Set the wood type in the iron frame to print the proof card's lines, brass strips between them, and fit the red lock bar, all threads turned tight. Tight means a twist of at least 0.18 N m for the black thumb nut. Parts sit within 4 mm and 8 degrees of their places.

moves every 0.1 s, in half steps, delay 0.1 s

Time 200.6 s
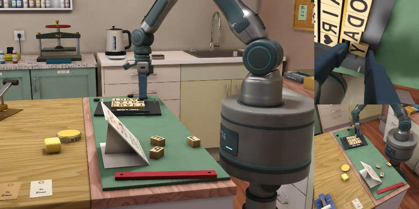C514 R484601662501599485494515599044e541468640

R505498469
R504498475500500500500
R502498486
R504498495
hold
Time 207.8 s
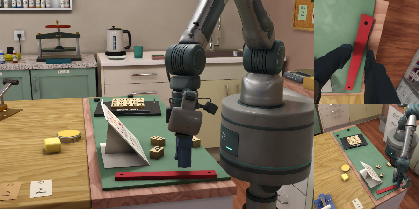C514 R516600475501599489506489401035e556478547

R500496500
hold
R501498502
R500500503
R500504503
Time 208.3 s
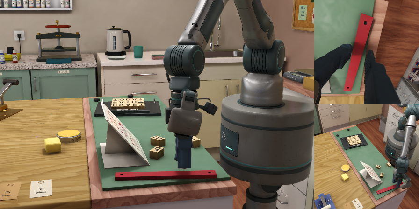C514 R516600475501599489506489401035e556478547

R500510503
R500516503
R502520503
R502522503
R502520503
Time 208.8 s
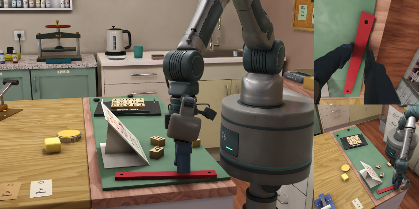C514 R516604475501599489506489401035e555480545

R501516504
R501508504
R501502504
R501500504
R501498504
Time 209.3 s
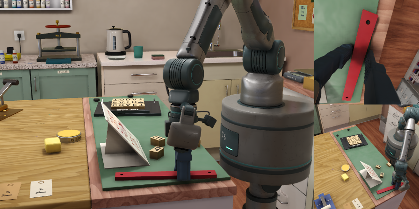C514 R516608475501599489506489401034e554481544

R501498504498500501466
hold
R501498502
hold
hold
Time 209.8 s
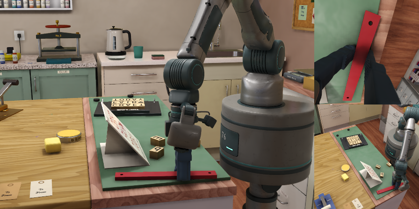C514 R516608476501599488506488401027e554481544

hold
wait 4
R499496506
hold
hold
R502496503
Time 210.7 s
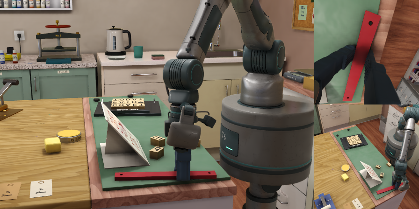C514 R515608476501599488506488401027e554481545

hold
R502494503
R501488502
R501476502
R500454503
R501436504
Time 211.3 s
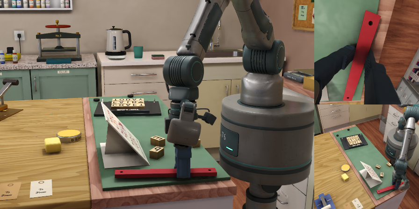C514 R515604476501599488506488401027e555479546

R502426503
R504424502
R506424505
R507428512
R506430528
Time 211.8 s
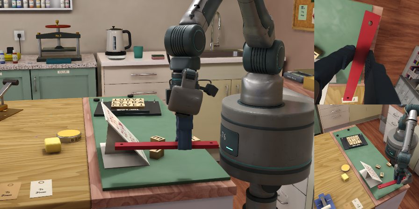C514 R516585477501599488506488401027e560470554

R503436548
R499454573500498500500
R496476592
R492490606503498500500
R489496613503496500500
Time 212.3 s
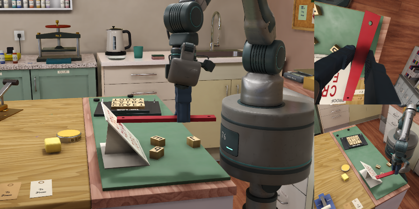C514 R515575496501599488507488401027e564460568

R490498614
R491496616501496502500
R491496616
R489496616503496500500
R489498616
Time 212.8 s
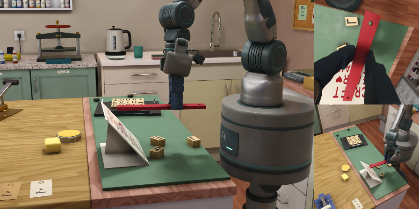C514 R512575527501599488511488401027e568453585

R489498616503498500500
R489498616501498502500
R489496616501496502500
R484496616
R480496614503496500500
